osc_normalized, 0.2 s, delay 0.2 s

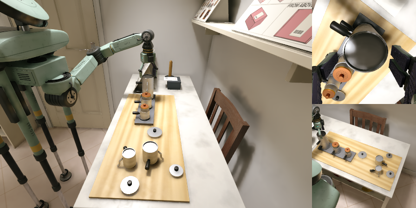R 595 371 203, 0 0 -100, 75 66 0, 92. Base. Camera 809 -614 584, -13 85 -52, 99 17 3

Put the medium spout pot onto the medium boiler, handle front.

[0.068, -0.277, 0.045, 0.003, -0.003, 0.031, -0.59, 0.000, 0.000, 0.000]
